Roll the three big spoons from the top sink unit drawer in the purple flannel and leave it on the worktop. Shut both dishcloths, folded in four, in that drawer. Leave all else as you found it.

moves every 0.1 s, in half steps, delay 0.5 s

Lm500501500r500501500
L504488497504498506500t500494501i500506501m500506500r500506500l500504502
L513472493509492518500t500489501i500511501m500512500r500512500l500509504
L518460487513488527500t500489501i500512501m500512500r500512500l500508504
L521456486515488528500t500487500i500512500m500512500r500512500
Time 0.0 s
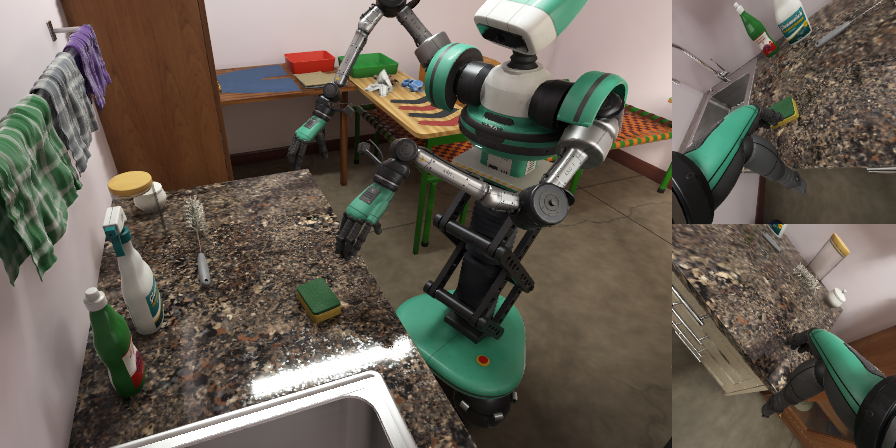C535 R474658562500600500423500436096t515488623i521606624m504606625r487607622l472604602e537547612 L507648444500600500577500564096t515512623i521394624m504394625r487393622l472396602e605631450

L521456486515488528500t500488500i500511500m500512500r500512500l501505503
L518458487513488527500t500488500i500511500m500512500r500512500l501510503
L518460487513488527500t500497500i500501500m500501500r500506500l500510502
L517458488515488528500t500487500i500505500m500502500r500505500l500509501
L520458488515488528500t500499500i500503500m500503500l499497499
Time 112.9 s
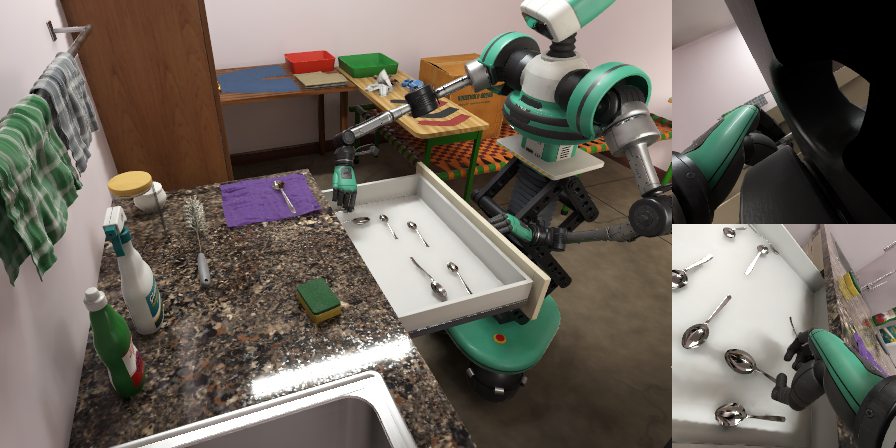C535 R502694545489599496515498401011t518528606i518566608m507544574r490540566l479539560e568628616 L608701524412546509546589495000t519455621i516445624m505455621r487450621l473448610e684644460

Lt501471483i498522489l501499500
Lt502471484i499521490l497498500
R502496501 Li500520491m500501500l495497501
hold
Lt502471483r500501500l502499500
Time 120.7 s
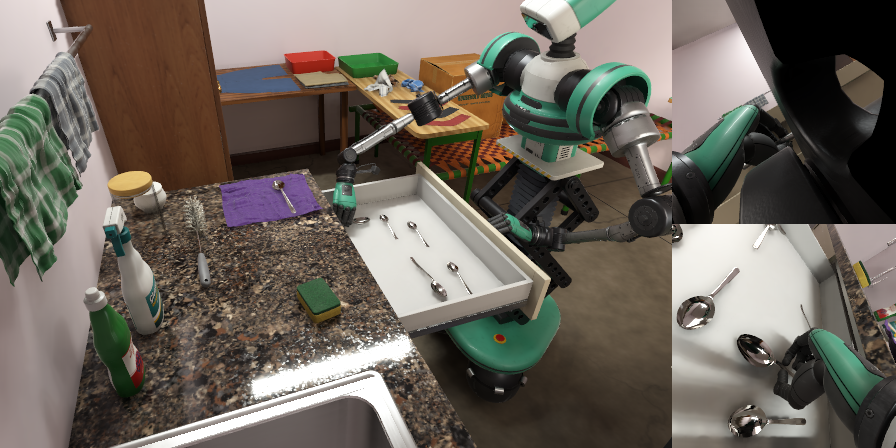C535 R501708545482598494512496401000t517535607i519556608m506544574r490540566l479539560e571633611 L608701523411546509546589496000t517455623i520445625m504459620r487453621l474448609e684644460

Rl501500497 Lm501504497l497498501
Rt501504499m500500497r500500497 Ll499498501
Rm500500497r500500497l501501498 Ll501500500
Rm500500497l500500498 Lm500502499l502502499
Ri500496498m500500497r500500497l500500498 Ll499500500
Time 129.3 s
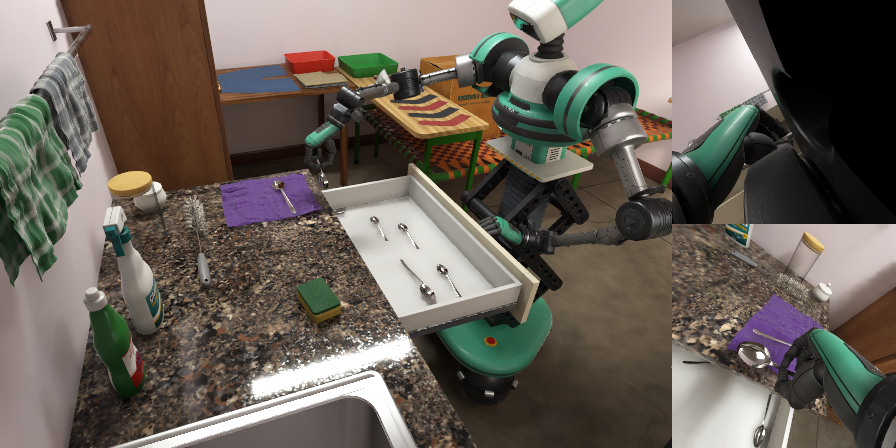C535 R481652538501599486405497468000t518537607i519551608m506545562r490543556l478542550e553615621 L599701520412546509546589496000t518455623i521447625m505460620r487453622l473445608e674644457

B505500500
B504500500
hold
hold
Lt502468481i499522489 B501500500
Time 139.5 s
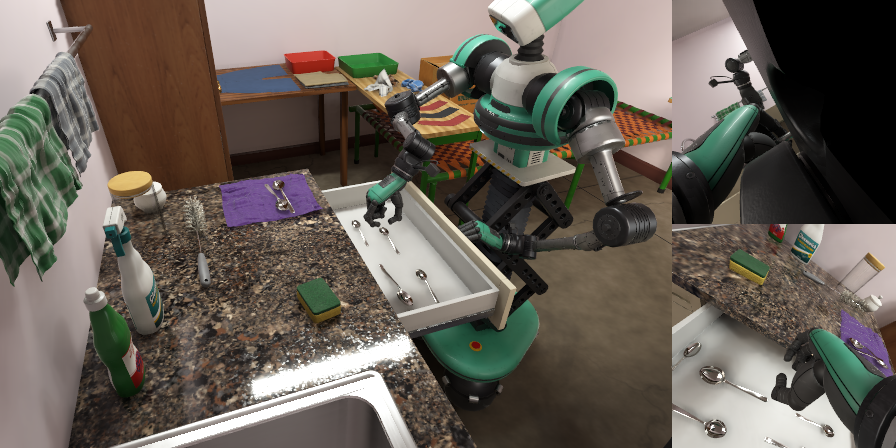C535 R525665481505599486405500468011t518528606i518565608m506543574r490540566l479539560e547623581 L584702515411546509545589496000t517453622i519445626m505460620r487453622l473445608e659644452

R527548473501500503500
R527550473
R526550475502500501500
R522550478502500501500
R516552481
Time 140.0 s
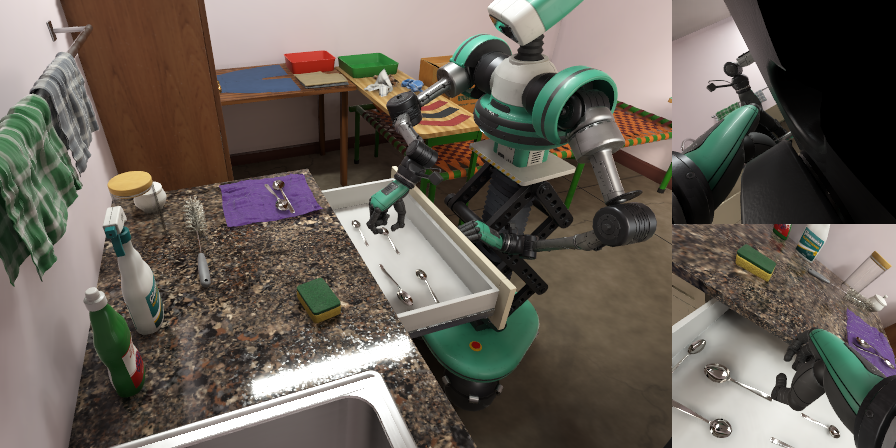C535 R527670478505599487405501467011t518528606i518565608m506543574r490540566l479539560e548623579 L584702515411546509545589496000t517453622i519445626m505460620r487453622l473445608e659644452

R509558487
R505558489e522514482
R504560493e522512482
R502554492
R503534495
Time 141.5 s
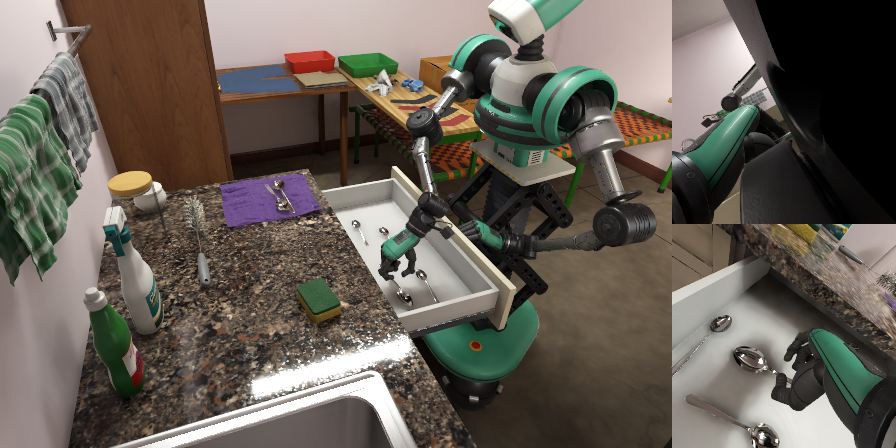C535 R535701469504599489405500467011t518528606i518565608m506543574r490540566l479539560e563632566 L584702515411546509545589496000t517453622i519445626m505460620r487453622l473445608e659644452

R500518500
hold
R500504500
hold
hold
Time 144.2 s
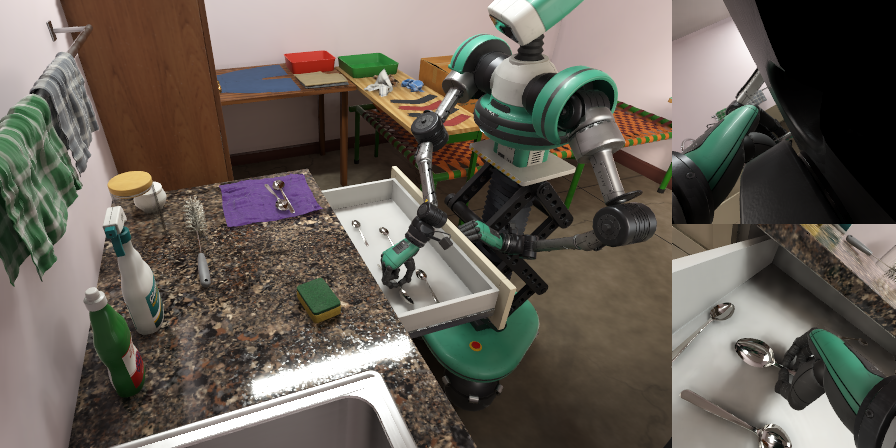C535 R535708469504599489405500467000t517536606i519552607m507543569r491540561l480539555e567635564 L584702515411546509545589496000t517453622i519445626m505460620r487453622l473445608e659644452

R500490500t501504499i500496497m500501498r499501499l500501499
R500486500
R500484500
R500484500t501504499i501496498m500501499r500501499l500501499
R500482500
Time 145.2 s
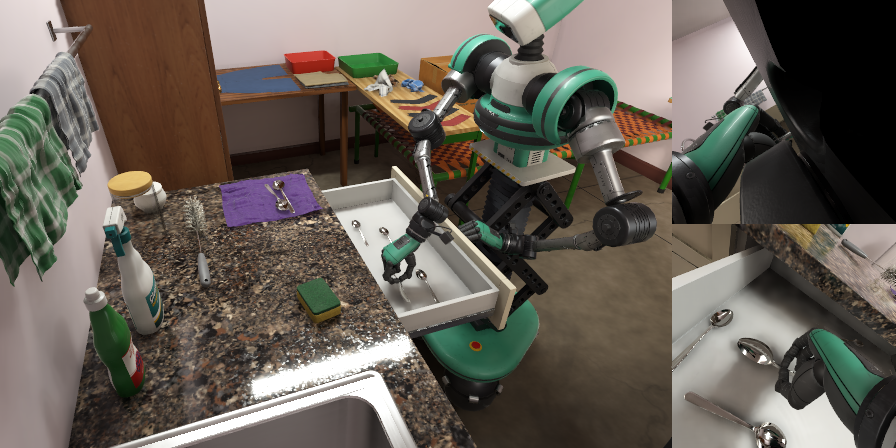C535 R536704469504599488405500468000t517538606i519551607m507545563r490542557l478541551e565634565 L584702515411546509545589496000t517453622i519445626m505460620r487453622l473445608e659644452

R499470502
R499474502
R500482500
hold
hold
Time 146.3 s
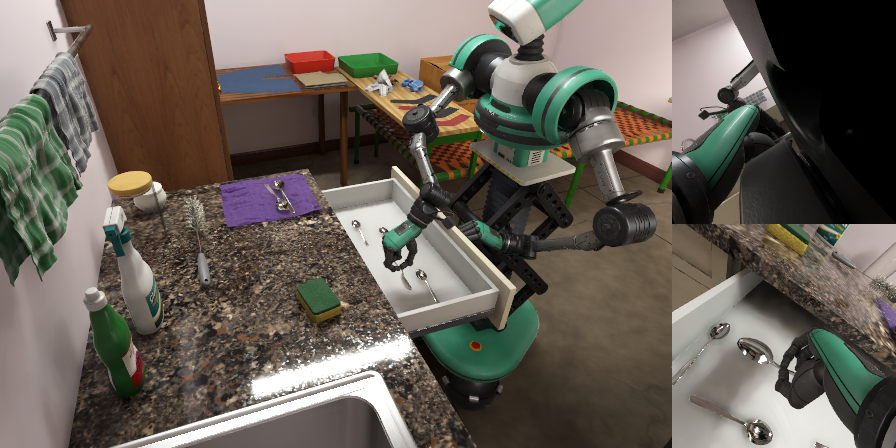C535 R535693469504599488405500468000t518538606i520551608m507545562r490543556l478542551e560631568 L584702515411546509545589496000t517453622i519445626m505460620r487453622l473445608e659644452

R493446514502498501500e471460512
R485452517e474468516
R476456521501500498500e477476520
R470460525e478486525
R469460527e482494527
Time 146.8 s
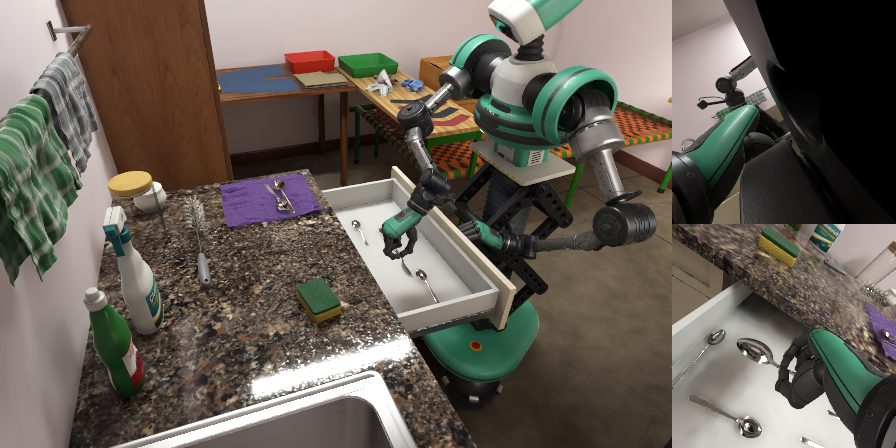C535 R535683472504599488405500468000t518538606i520551608m507545562r490543556l478542551e555628571 L584702515411546509545589496000t517453622i519445626m505460620r487453622l473445608e659644452

R469462527
R467462526
R467462526
R467462526
R467464526
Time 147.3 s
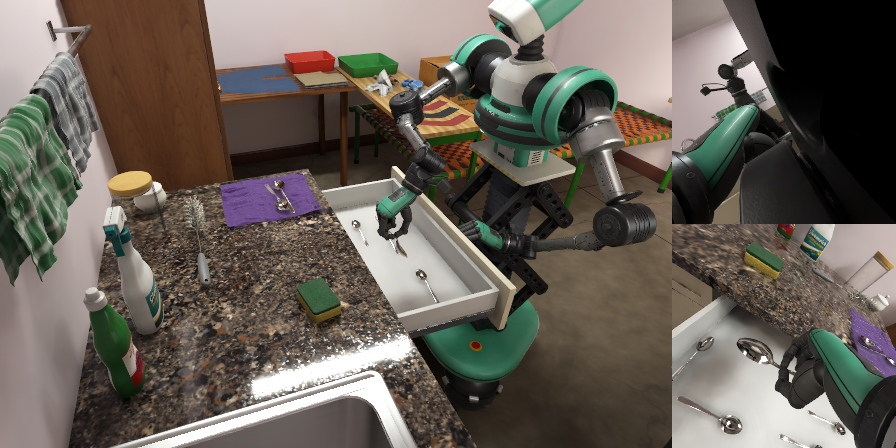C535 R531672476504599488405500468000t518538606i520551608m507545562r490543556l478542551e549620576 L584702515411546509545589496000t517453622i519445626m505460620r487453622l473445608e659644452

R464468527
R462480530t502505498
R458490535
R457496537
R458496535
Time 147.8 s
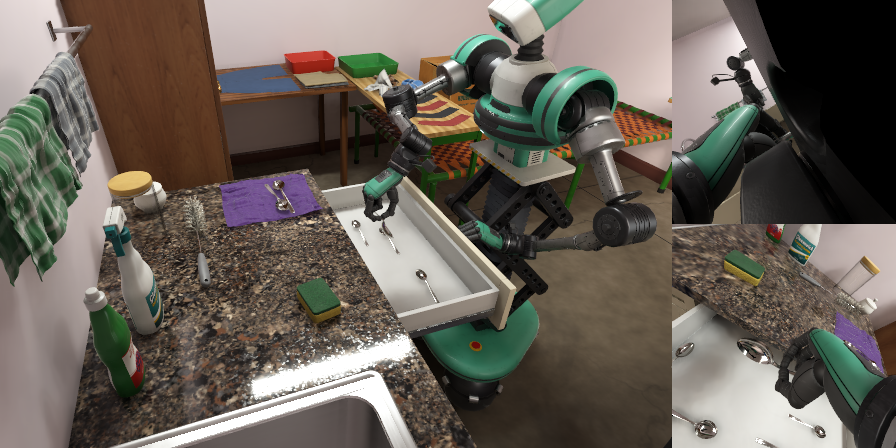C535 R521661483504599488405500468000t518538606i520551608m507545562r490543556l478542551e544618583 L584702515411546509545589496000t517453622i519445626m505460620r487453622l473445608e659644452

R458498535
R455496536e491492531
R455496536e491492531
R457496537498500499500e492494529
R458498535
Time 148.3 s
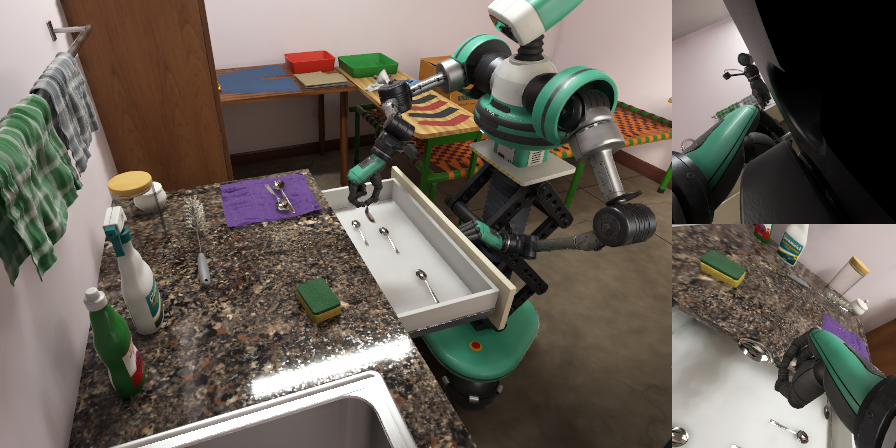C535 R511656492504599488405500468000t518538606i520551608m507545562r490543556l478542551e541616591 L584702515411546509545589496000t517453622i519445626m505460620r487453622l473445608e659644452

R455496536
R457496537
R457496537501500498500
R455496536
R456496534
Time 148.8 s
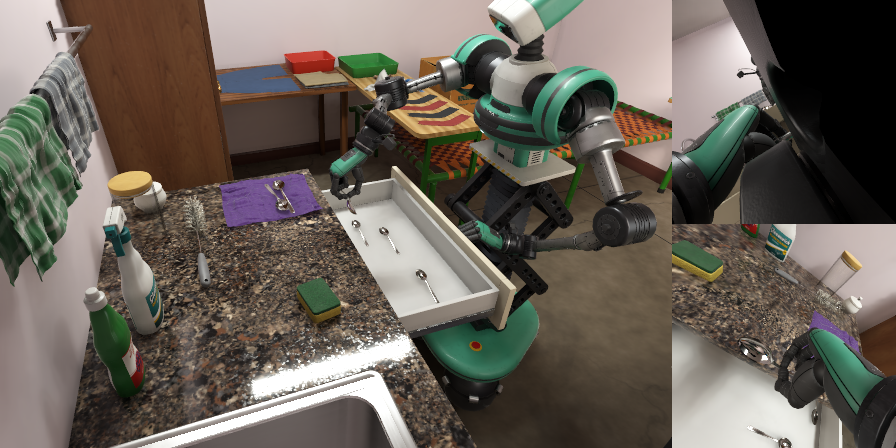C535 R500656501505599488405500467000t518538606i520551608m507545562r490543556l478542551e539615599 L584702515411546509545589496000t517453622i519445626m505460620r487453622l473445608e659644452

R457496537
R458496535
R457496537
R455498536
R456496534498500499500
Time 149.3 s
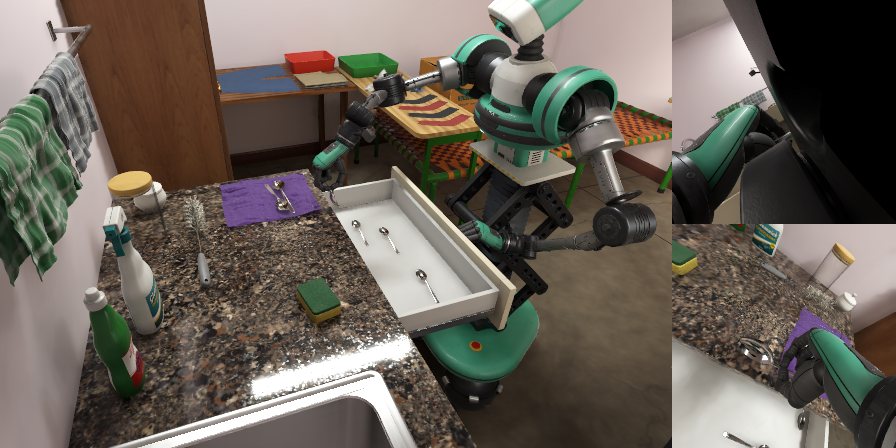C535 R488655510506599488406501467000t518538606i520551608m507545562r490543556l478542551e538615605 L584702515411546509545589496000t517453622i519445626m505460620r487453622l473445608e659644452

R456496534e498490513
R455498536
R454502533
R455504531
R457504528
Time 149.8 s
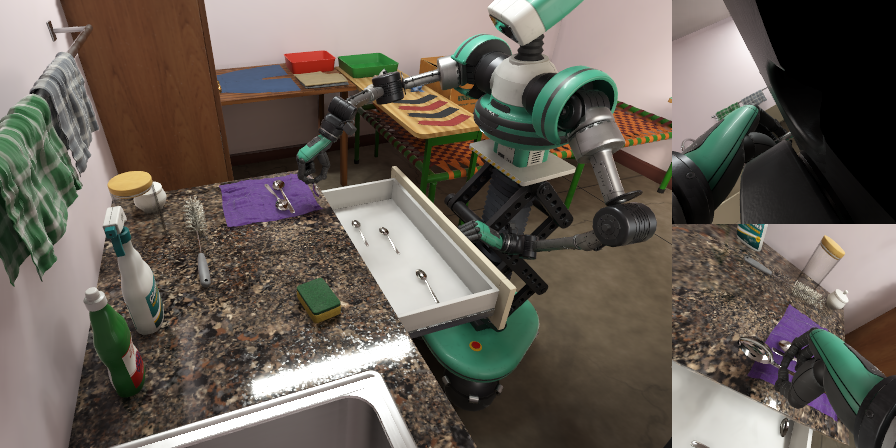C535 R477654520506599488406502467000t518538606i520551608m507545562r490543556l478542551e538614609 L584702515411546509545589496000t517453622i519445626m505460620r487453622l473445608e659644452

R473502518
R490500506
Lt507469481
Lt504469481
R500500500
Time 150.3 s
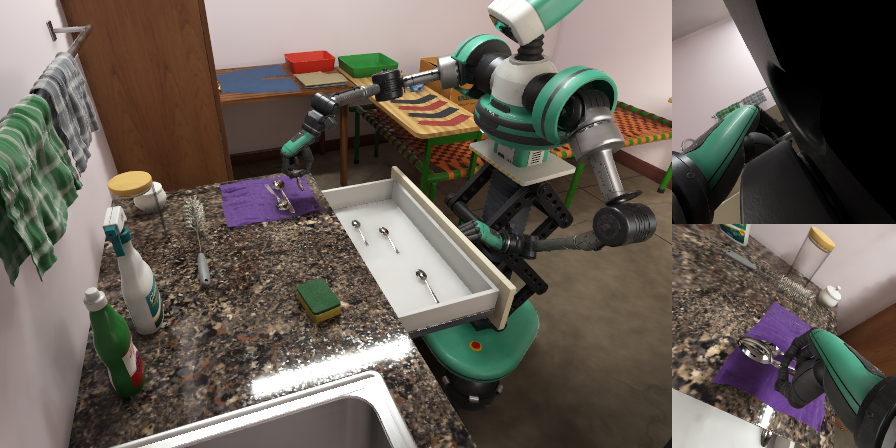C535 R465655529506599487406502467000t518538606i520551608m507545562r490543556l478542551e537612610 L584702515411546509545589496000t517453622i519445626m505460620r487453622l473445608e659644452

R489504499498502499500
R479510498498504499500
R473512495498504499500
R473512495496504498500
R473512495
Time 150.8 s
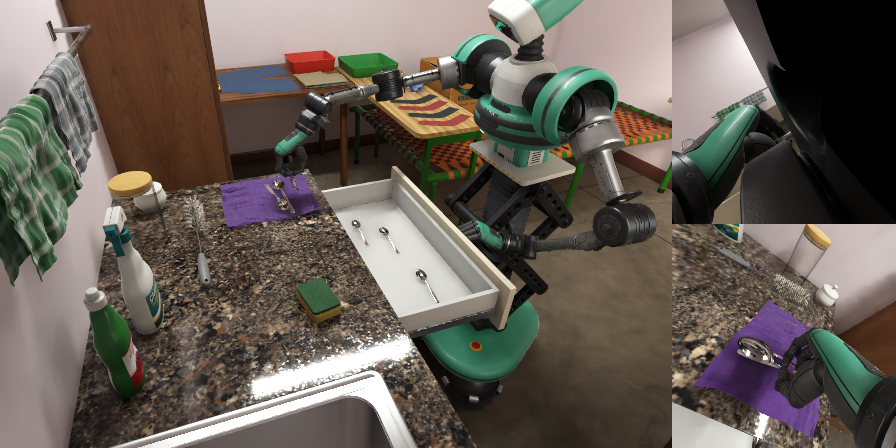C535 R461655531506599487406502467000t518538606i520551608m507545562r490543556l478542551e537612609 L584702515411546509545589496000t517453622i519445626m505460620r487453622l473445608e659644452

R477516497498502499500
R482520495
R488522496500502500500
R495520497
R497514501
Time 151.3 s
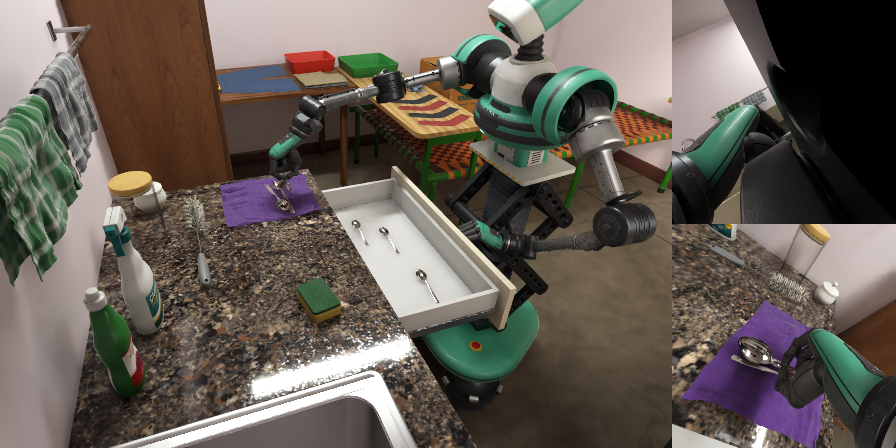C535 R456658530507599485405503470000t518538606i520551608m507545562r490543556l478542551e537612604 L584702515411546509545589496000t517453622i519445626m505460620r487453622l473445608e659644452

R499510502
R500508500
R500508500
R500508500
R502508501
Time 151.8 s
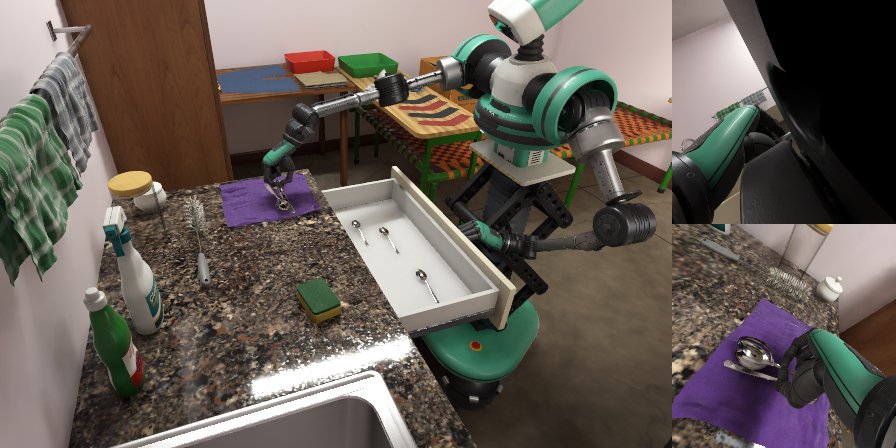C535 R452663529508598485404504471000t518538606i520551608m507545562r490543556l478542551e539612596 L584702515411546509545589496000t517453622i519445626m505460620r487453622l473445608e659644452

R502506501
R499504502
hold
hold
hold
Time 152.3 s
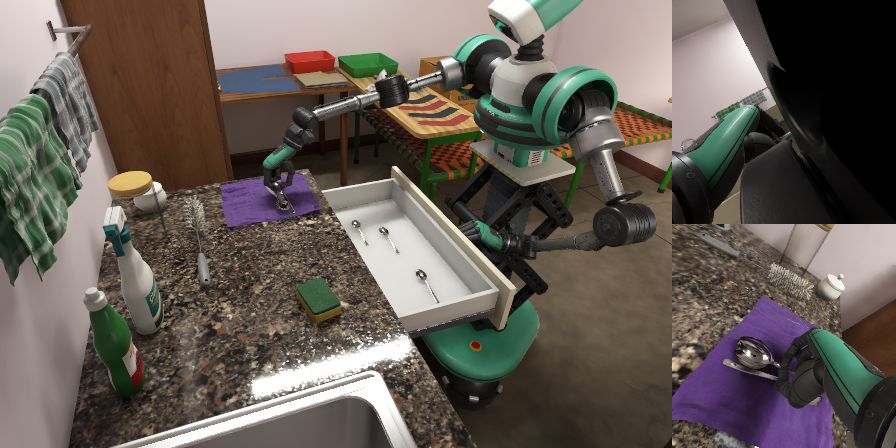C535 R452666529508598485404503471000t518538606i520551608m507545562r490543556l478542551e539613595 L584702515411546509545589496000t517453622i519445626m505460620r487453622l473445608e659644452

Rt501502499i500498499
Rt499500500i500499500
Rt500499500i500501500
Rt500498500i500502500
Rt501498500i500503500
Rt500497500i500503500
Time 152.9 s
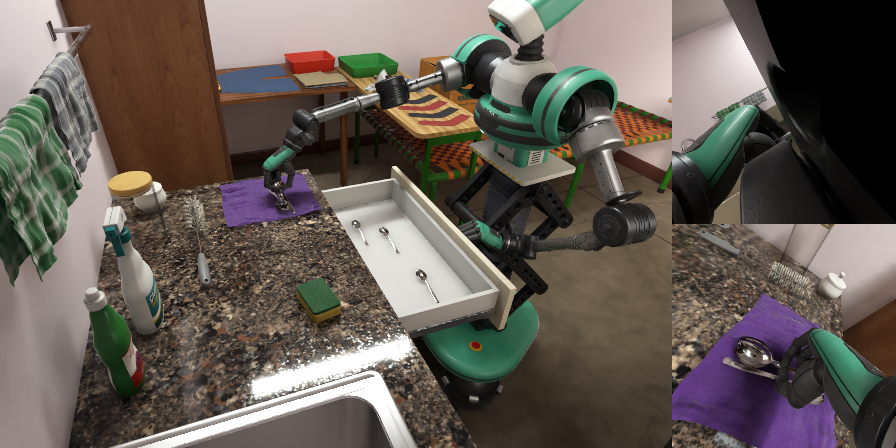C535 R452667529508599485404503471000t518538606i520551608m507545562r490543556l478542551e539613595 L584702515411546509545589496000t517453622i519445626m505460620r487453622l473445608e659644452

Rt500492500i499510500m500499504r500499502l500500502
Ri498511499m500498507r500498506l500499503
Rt499496500m500499508r500499505l501498506
Rm500499507r500499503
Ri500501500m500500505r500500502l500500503
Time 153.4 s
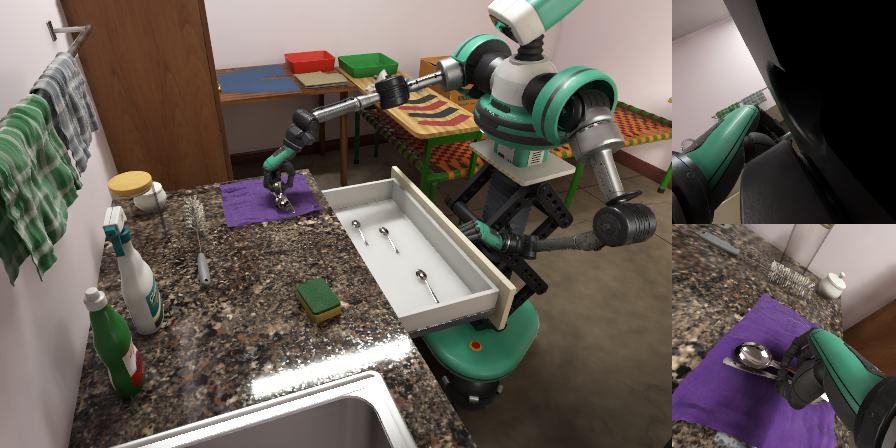C535 R452667529508598485404503471000t518536607i519553608m507545562r490543556l478542551e539613595 L584702515411546509545589496000t517453622i519445626m505460620r487453622l473445608e659644452

Rr500500502l500500502
Rr500500502l500500502
Rr500500502l501499502
Rr500500502l500500501
Rl500500501
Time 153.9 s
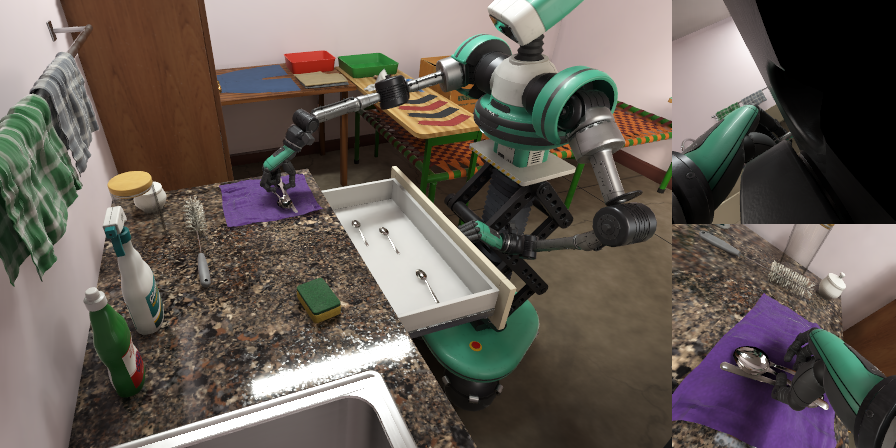C535 R452667529508598485404503471010t518529607i518565607m507544571r490541561l479540556e539613595 L584702515411546509545589496000t517453622i519445626m505460620r487453622l473445608e659644452

Rr500499501l500500501
R500484500t500499499i499501500r500499501
R501460498
R507444504500498500500i500501500
R517446511502498501500
R528456521505498503500e489490557
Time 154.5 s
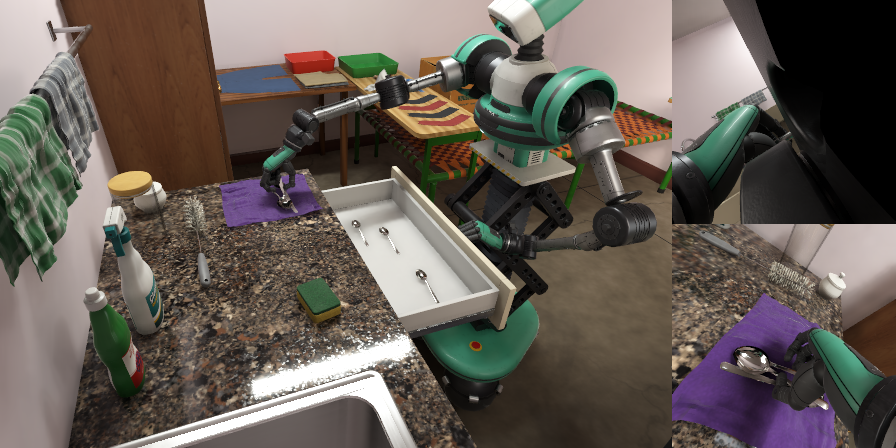C535 R452667529508598485404503471010t517529607i518565608m507543574r490541565l478539559e539613595 L584702515411546509545589496000t517453622i519445626m505460620r487453622l473445608e659644452

R537464528507498504500e492492570
R546470534509498504500
R547472535510498503500
R548472533510498503500
R546470532510498503500
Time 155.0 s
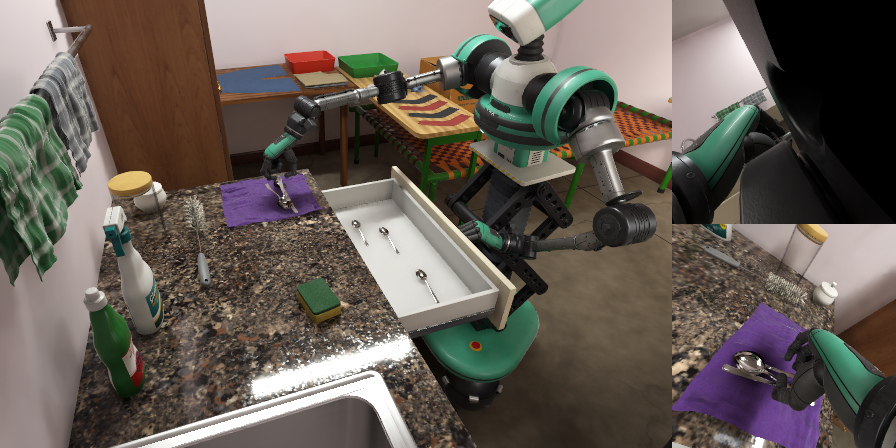C535 R453658530508599485405503470011t517529606i518566608m507543574r490540566l479539560e538611600 L584702515411546509545589496000t517453622i519445626m505460620r487453622l473445608e659644452

R547470535509498504500
R546470534509498504500
R536478527508498502500
R518488513
hold
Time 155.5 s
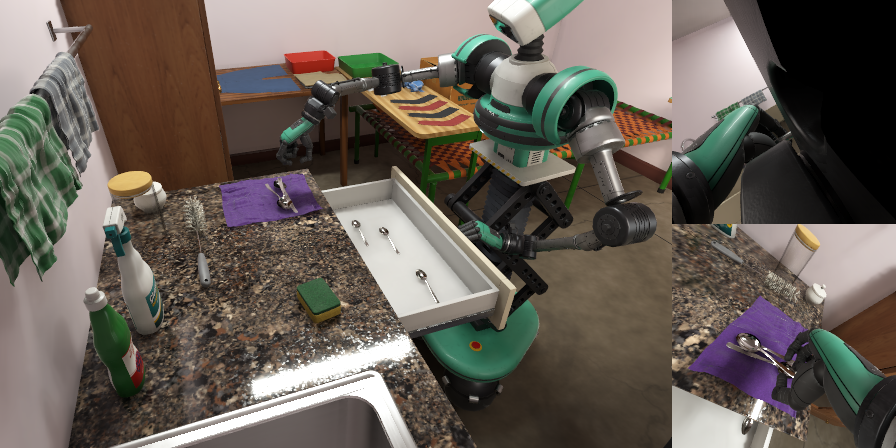C535 R464649538503600493405501469011t517528606i518566608m507543574r490540566l479539560e537610617 L583702515411546509545589496000t517453622i519445626m505460620r487453622l473445608e659644452

hold
hold
hold
L498496499
L496496498
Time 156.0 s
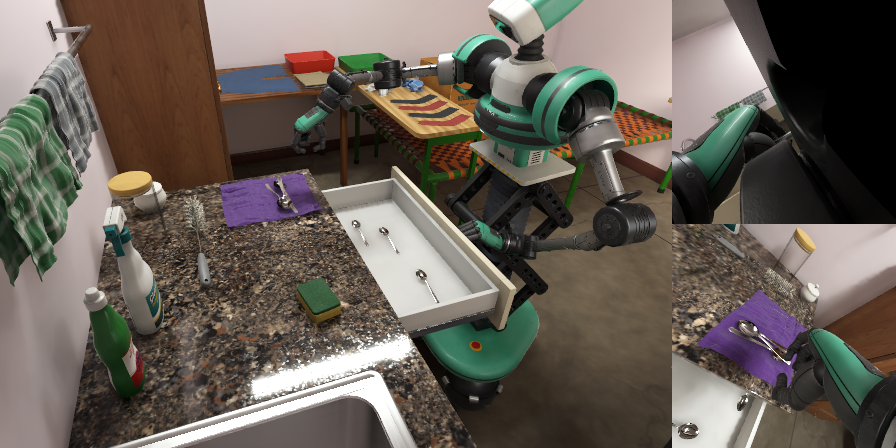C535 R474642545500600500405500468011t517528606i518566608m507543574r490540566l479539560e538608627 L584702515411546509545589496000t517453622i519445626m505460620r487453622l473445608e659644452

L492496498t507469481
L487496495
L481496493
L479496494t507469481
L475496492
R500500500 L471496490
L467496490
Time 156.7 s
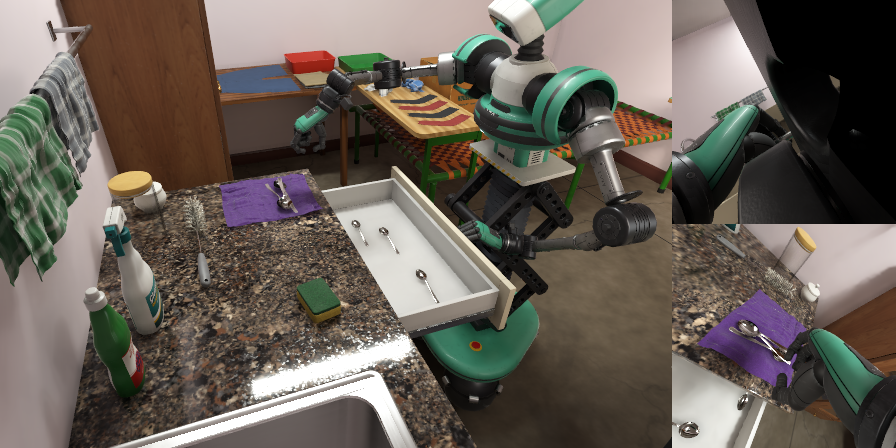C535 R474642545500600500405500468011t517528606i518566608m507543574r490540566l479539560e538608627 L583702515411546509545589496000t517453622i519445626m505460620r487453622l473445608e658644452

L463496488
L462496487
L458496486
L456496485t507469481
L452496485
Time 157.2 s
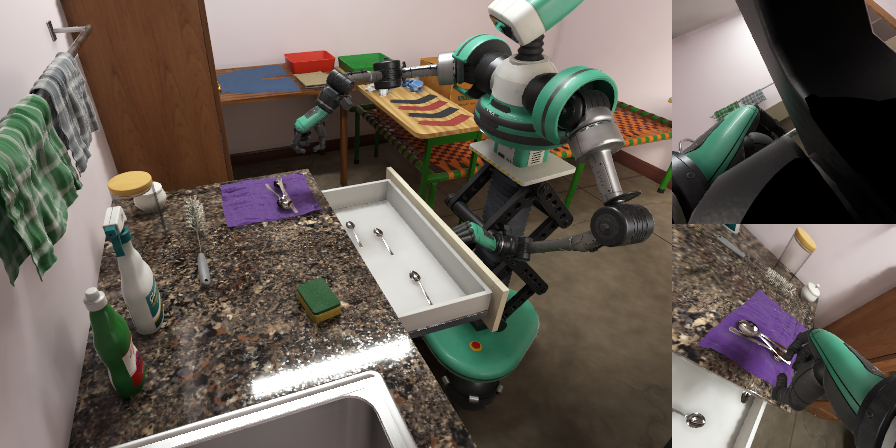C535 R474642545500600500405500468011t517528606i518566608m507543574r490540566l479539560e538608627 L578702513411546509545589495000t518453622i520445626m505460620r487453622l473445608e657644451

L450494484
L448494483
L446496482
L445496481
L445494481
